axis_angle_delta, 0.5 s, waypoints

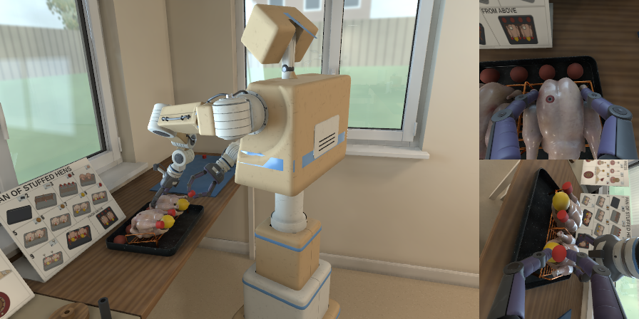R 388 84 133, 39 73 -56, 51 33 79, 18, tips 0 -18 146, 0 17 146. L 523 153 92, 51 20 -83, 37 -93 1, 68, tips 0 44 146, 0 -41 146. Base. Camera -467 912 659, 57 -76 -32, -81 -59 -3

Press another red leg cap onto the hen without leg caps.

right position: 0.0 0.0 0.0; gripper: 0.3; thumb: 0.0 0.6 -0.2; index: 0.0 -0.9 -0.3
left position: -0.1 0.0 -0.2; rotation: -0.45 0.89 0.04 0.3; gripper: 4.6; thumb: 0.0 -3.8 -1.0; index: 0.0 5.0 -1.8
base: 0.0 0.0 0.0
